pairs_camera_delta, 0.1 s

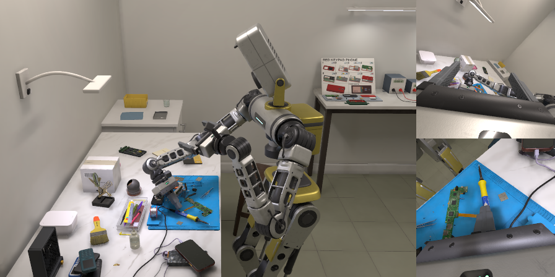R -126 287 1703, 58 81 -8, -57 33 -76, 0. L -49 -15 1370, -68 -23 70, 66 -61 44, 110. Base. Camera 991, 0 -92 -40

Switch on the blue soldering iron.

R: position x=+1 y=+9 z=+3 | L: position x=+0 y=+0 z=+0 | base forward=+0 left=+0 turn_left=+0.0
